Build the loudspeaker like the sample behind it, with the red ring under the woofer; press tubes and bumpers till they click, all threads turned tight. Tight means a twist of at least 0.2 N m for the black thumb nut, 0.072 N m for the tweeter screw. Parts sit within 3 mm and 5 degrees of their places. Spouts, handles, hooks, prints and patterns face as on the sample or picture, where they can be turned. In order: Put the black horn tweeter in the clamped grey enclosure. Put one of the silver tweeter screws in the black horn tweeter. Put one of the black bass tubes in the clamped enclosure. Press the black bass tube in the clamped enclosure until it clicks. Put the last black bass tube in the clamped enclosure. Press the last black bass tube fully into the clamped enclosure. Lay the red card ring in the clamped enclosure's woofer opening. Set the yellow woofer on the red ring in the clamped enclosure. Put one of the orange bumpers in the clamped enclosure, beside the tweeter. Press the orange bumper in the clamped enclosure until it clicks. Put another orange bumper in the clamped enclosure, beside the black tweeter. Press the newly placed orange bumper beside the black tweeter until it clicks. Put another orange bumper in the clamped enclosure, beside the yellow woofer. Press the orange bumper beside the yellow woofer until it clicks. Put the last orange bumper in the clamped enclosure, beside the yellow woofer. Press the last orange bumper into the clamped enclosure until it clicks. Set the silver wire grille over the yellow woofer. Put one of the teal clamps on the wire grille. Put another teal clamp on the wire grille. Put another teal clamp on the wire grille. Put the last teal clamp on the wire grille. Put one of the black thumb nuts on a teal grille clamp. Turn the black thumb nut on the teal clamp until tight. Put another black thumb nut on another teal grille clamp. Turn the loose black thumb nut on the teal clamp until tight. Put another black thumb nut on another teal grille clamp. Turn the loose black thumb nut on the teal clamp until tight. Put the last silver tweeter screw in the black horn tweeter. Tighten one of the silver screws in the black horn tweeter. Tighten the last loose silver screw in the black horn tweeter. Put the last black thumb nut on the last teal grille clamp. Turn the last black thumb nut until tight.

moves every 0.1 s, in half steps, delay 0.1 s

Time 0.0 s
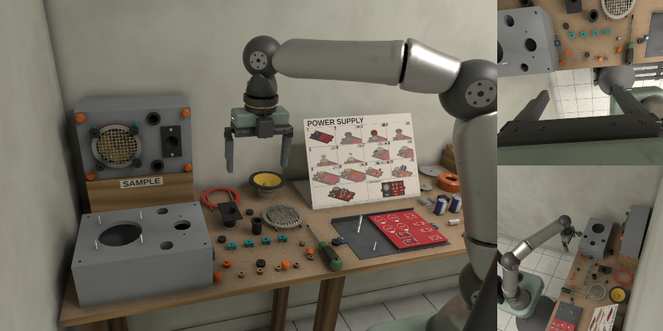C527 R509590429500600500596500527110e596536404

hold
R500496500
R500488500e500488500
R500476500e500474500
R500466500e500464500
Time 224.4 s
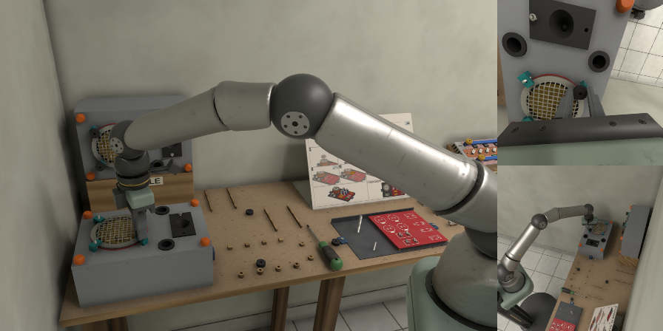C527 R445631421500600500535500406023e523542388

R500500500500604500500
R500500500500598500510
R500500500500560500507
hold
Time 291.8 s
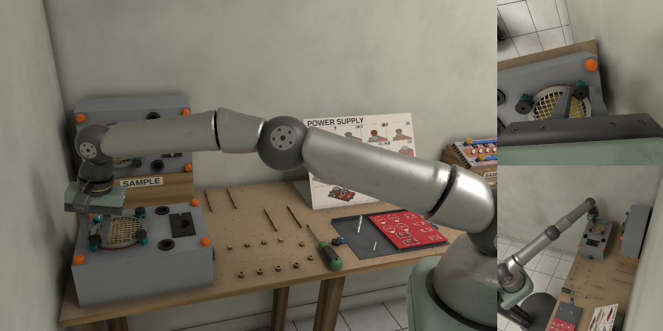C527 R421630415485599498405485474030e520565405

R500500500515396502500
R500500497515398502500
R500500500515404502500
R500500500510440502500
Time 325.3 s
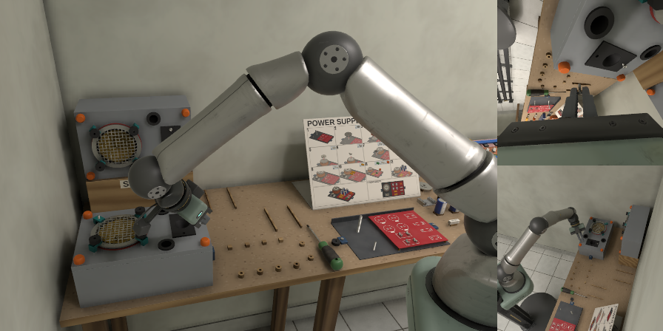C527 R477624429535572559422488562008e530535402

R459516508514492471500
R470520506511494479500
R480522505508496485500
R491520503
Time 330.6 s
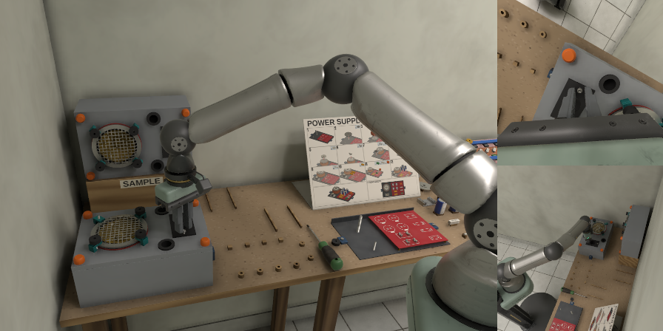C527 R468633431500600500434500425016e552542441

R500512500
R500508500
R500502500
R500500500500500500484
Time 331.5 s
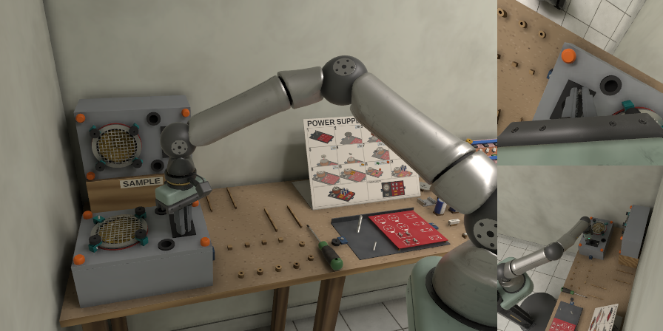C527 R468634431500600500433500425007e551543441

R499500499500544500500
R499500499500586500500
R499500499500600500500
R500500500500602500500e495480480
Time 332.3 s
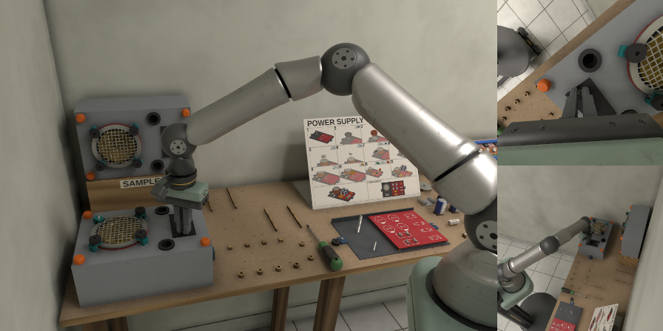C527 R468634431500600500411500545007e548535432

R499502499500602500500
R499502499500600500500
R499502499500600500500
R499502499500600500500
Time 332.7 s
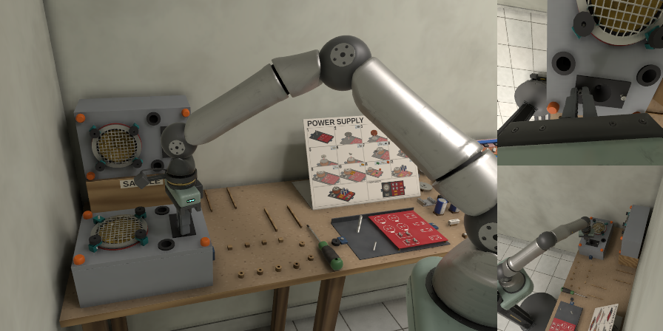C527 R468634431500600500469500595007e546531426

R499502499500602500500e489488477
R499502499500602500500
R499502499500600500500
R499502499500600500500
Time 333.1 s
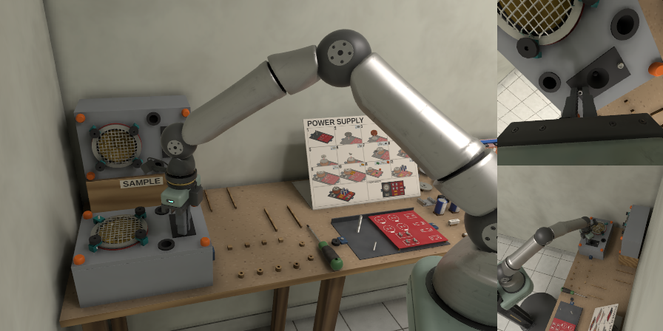C527 R468635431500600500536500593007e545529421

R499502499500602500500
R500502500500602500500
R500502500500600500500
R500502500500600500500e491496476
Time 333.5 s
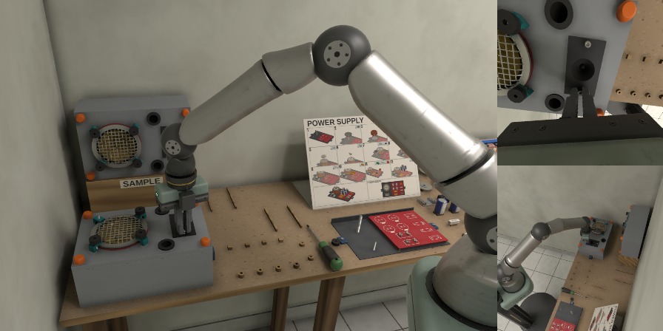C527 R468635431500600500595500531007e541526412

R499502499500602500500
R500502500500602500500
R500502500500600500500
R500502500500600500500
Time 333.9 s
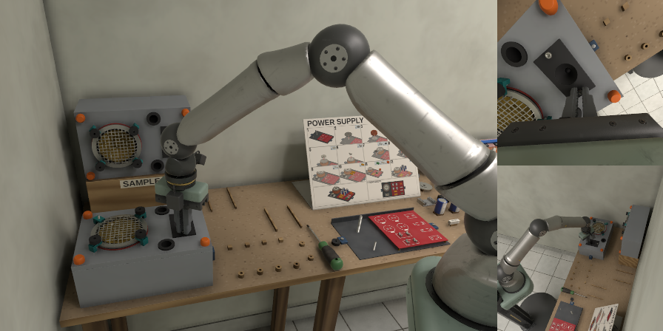C527 R468635431500600500593500464007e539526408

R500502500500602500500
R500502500500602500500
R500502500501600499500e490502474
R500502500501600499500
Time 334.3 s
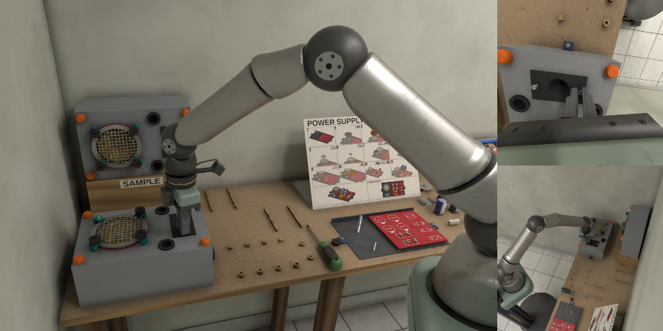C527 R468635431500600500531500405007e536526399

R500502500500600500500
R500502500500594500510e483508458
R500502500500558500509
hold
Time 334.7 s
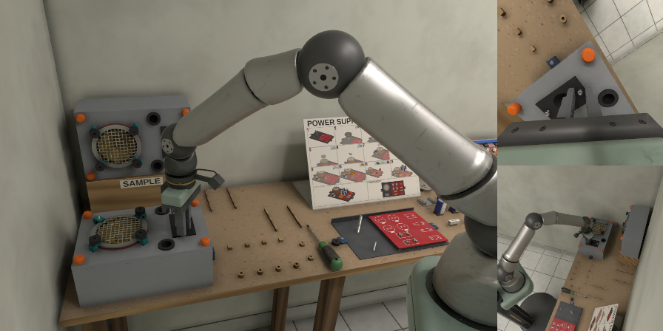C527 R468635430500600499468500405016e533527392

hold
hold
hold
hold
R499500499500458500500
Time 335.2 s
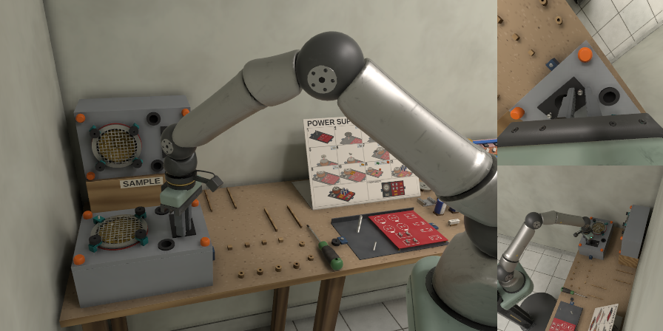C527 R468635431500600500467500405016e533527392

R499500499500414500500
R500498503500400500500
R501498501500398500500
R500500500500398500500
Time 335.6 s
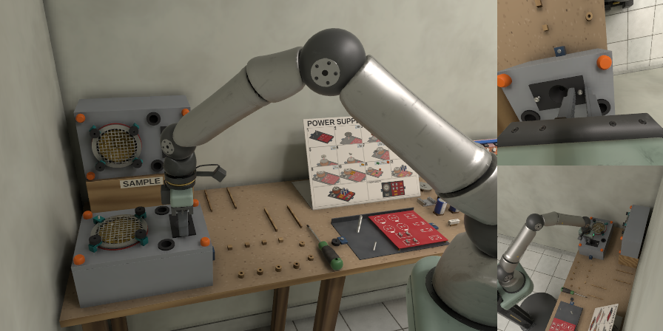C527 R468635431500600500538500407016e535526398

R500500500500398500500
R500500500500398500500
R500500500500400500500
R500500500500400500500
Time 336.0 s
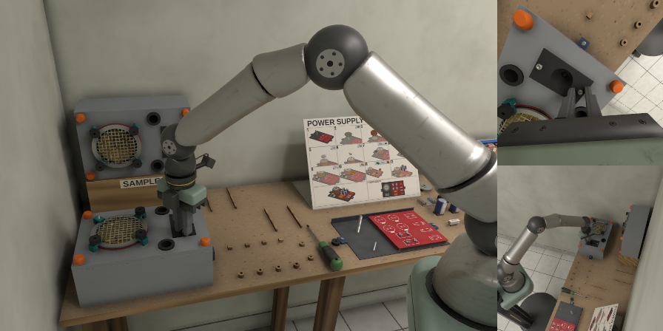C527 R468635430500600500588500453016e537525402

R500500500500398500500e514504539
R500500500499398499500
R501500501499400499500
R500500500500400500500
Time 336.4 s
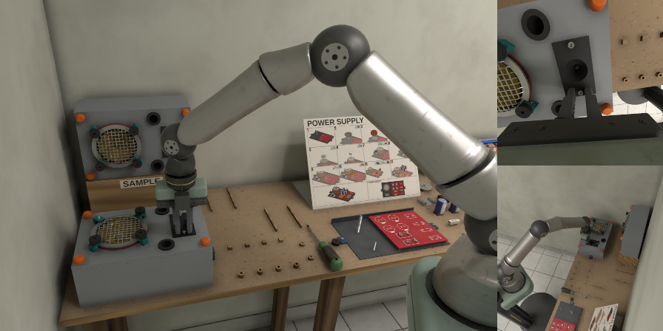C527 R468635431500600500592500538016e541526412

R500500500500398500500
R500500500500398500500
R500500500500398500500
R500500500499400499500
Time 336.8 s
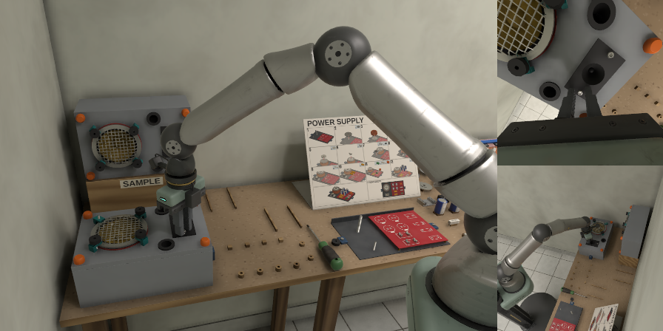C527 R468634431500600500538500593016e543528418

R500502500499400499500
R500502500500398500500e513514534
R501500499500398500500
R500500500500400500500
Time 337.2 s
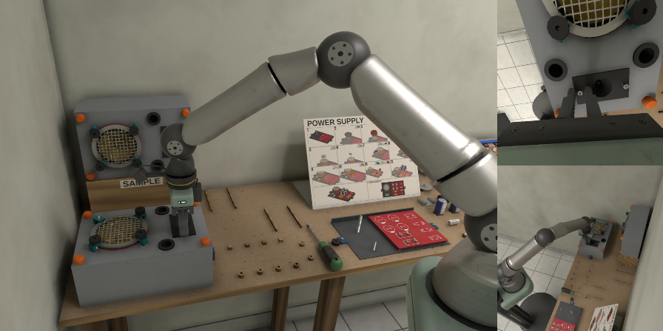C527 R468635431500600500470500595016e545530423

R499500499500398500500
R500500500500398500500
R500500500500400500500
R500500500500400500500e510522531
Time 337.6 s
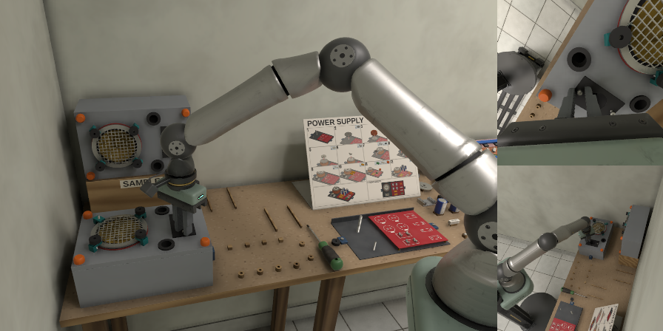C527 R468635431500600500411500546016e547533429

R500502500500398500500
R500500503500398500500
R500500497500398500500
R500500500499400499500
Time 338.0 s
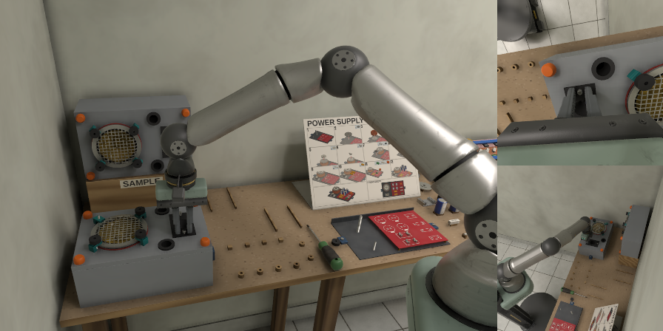C527 R468634430500600500408500460016e550539436

R500502500499400499500
R500500500500398500500e509526524
R500500500500398500500
R501500501500398500500
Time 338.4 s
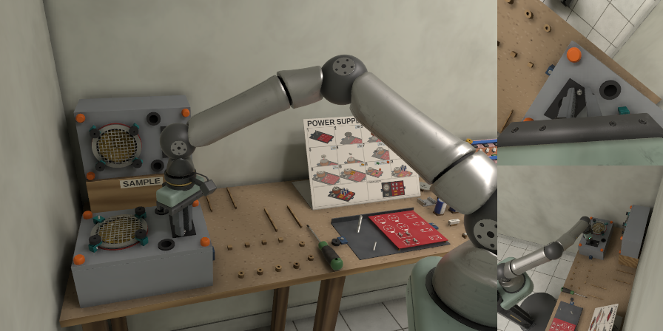C527 R468635430500600500454500411016e551543440

R499500499499406501500
R500500500499442501500
hold
hold
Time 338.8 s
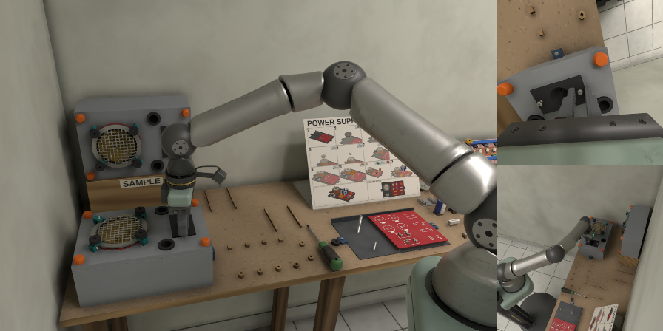C527 R468635431500600500508500400016e552546443

hold
R500500500500500500484
hold
hold
hold
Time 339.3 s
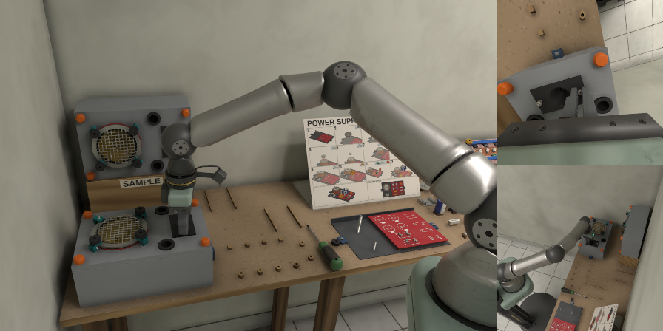C527 R468635431500600500508500400007e552546443

R500500500500508500500
R500500500500544500500e496496496
R500500500501582499500
R500500500500600500500
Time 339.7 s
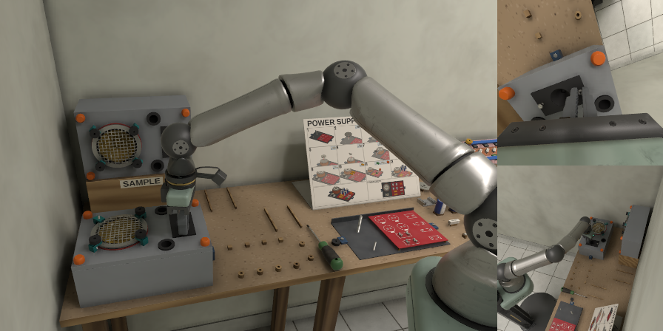C527 R468635431500600500484500401007e552545442

R500500500500602500500
R500500500500602500500e492480480
R500500500500602500500
R500500500500602500500
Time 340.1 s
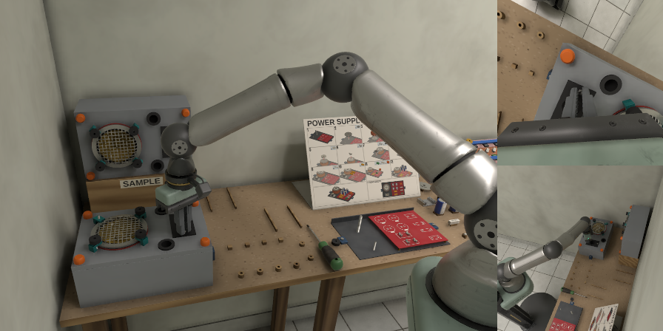C527 R468635431500600500425500434007e551541439

R499500499501602499500
R499500499500602500500e491482478
R499502499500602500500
R499502499500604500500
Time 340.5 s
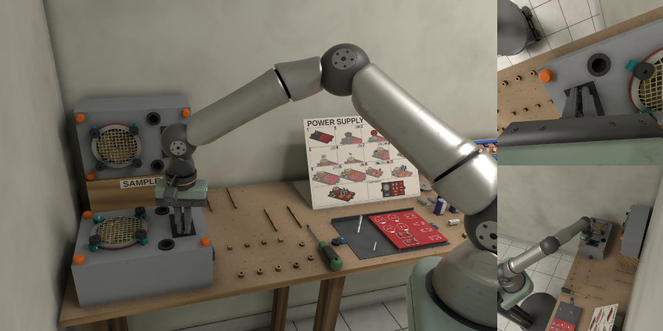C527 R468635431500600500402500517007e548535432

R499502499500602500500
R499502499500602500500
R499502499500602500500e491488476
R499502499500602500500
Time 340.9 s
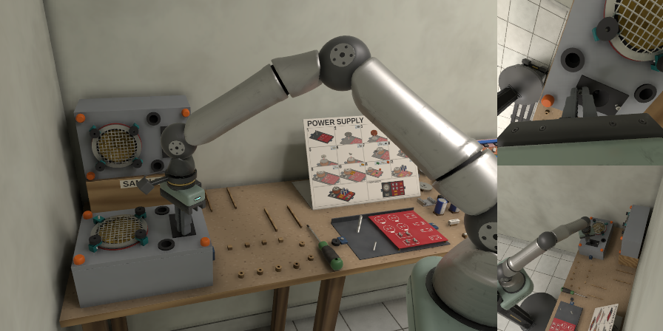C527 R468635431500600500436500577007e546532427

R499502499500602500500
R499502499500602500500
R499502499500602500500
R497502500500602500500
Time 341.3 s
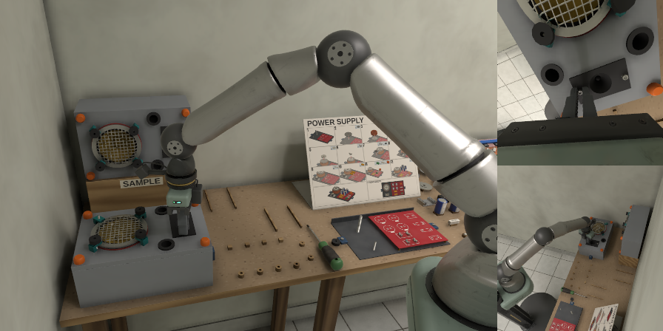C527 R468635431500600500519500598007e543528419

R497502500500602500500e491492476
R497502500501602501500
R499502501501602501500
R499502501500602500500
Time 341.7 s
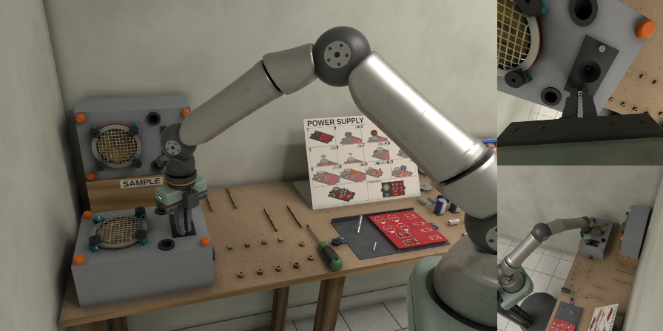C527 R468635431500600500578500563007e542527414

R499502501500602500500
R499502501501602501500
R500502500501602501500
R500502500500602500500e490500474
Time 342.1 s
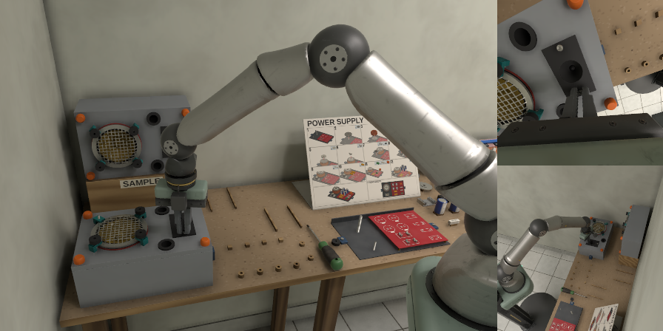C527 R468635431500600500598500479007e538525405

R500502500500602500500
R500502500500602500500
R500502500500602500500
R500502500500602500500
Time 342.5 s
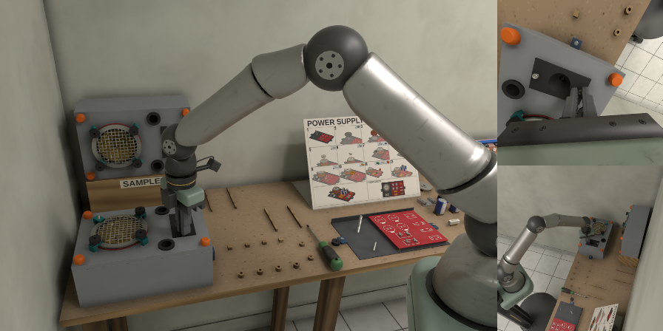C527 R468635431500600500553500415007e536526398

R500502500500602500500
R500502500501602499500
R500502500501594499510
R500502500500558500509e488508473
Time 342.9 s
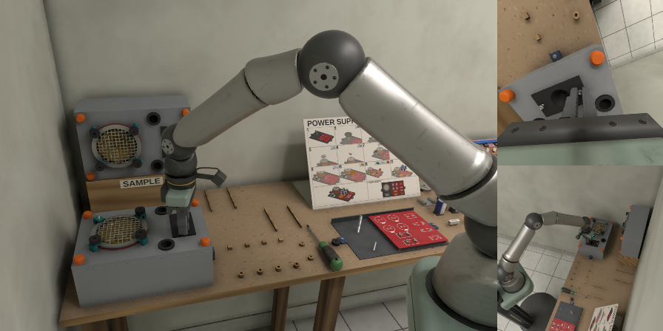C527 R468635431500600500487500401007e533527393

R500502500500520500500
hold
hold
hold
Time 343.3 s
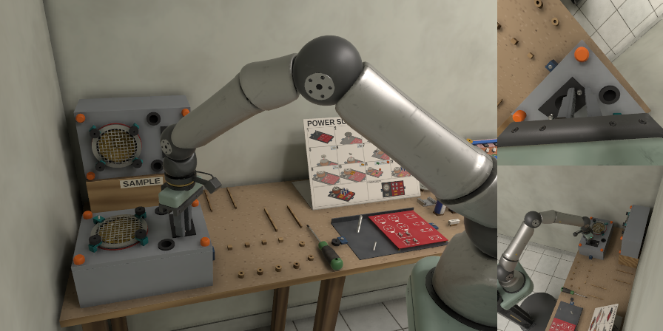C527 R468635430500600500461500408016e532528389

R500500500500456500500
R500500500500412500500
R501500501500398500500
R500500500500398500500
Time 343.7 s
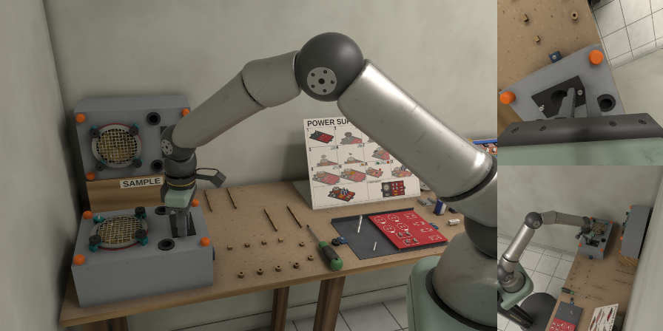C527 R468635431500600500514500401016e533527393

R499500499500398500500
R500500500500398500500
R500500500500398500500
R500500500499398499500
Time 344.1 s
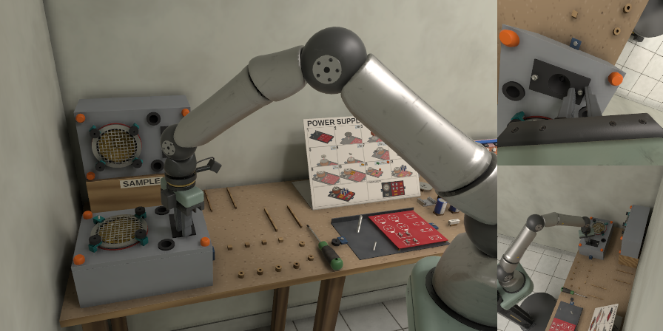C527 R468635431500600501580501441016e536526400

R500500500499398499500e514500539
R500500500500398500500
R500500500500398500500
R500500500500398500500
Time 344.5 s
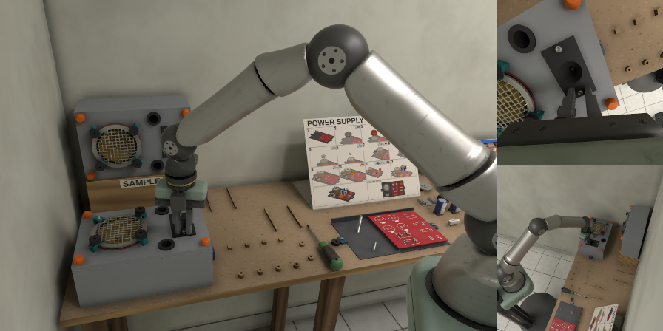C527 R468635430500600501599500516016e539526407

R501500501500398500500
R500500500499398499500
R499502499499398499500
R500500500500400500500
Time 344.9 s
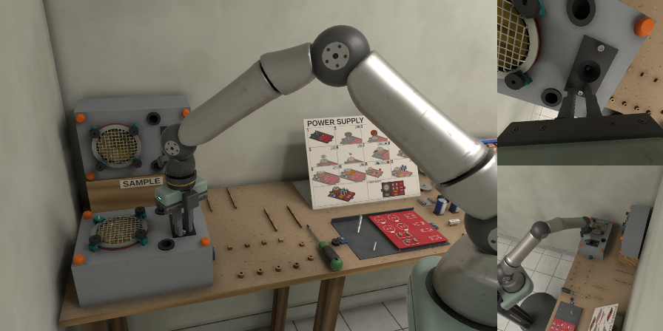C527 R467635430500600500558500581016e541527414

R501500501500400500500e514510536
R500500500500398500500
R499500501500398500500
R499500499500398500500
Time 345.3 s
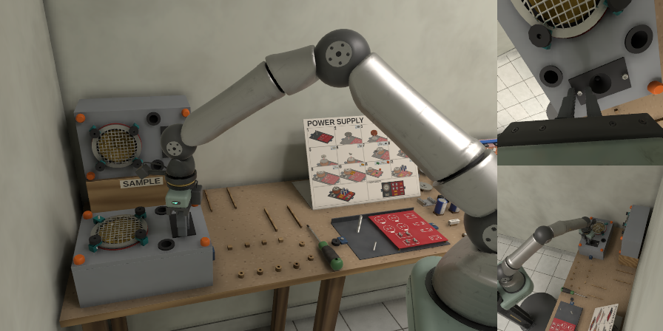C527 R468635431500600500483500599016e544529421

R500500500500398500500
R501500501500398500500
R501500499500398500500
R500502500500398500500e512520533
